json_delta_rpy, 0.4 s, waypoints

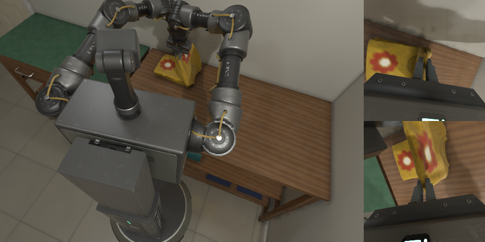R 591 -20 196, 24 7 -97, -15 -98 -10, 8. L 727 -34 195, 24 -41 -88, -13 -91 39, 8. Base. Camera -260 -200 942, 53 8 -84, 22 -97 4

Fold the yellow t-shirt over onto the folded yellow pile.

{"right": {"position": {"x": 5.9, "y": 26.8, "z": -17.8}, "rotation": {"roll": -1.1, "pitch": -1.6, "yaw": 0.0}}, "left": {"position": {"x": 5.9, "y": 26.3, "z": -17.4}, "rotation": {"roll": 0.0, "pitch": -0.7, "yaw": 0.0}}}
